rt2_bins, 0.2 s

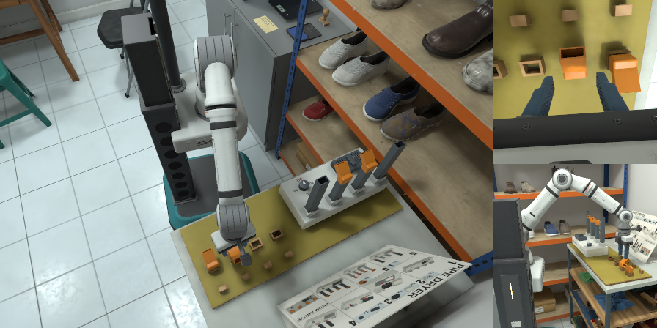R -7 -585 103, 0 -1 -100, -98 -21 0, 54. Base. Camera -71 -888 1044, 15 51 -84, 97 -26 2

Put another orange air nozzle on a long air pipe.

0 128 128 111 128 128 128 130 128 128 128
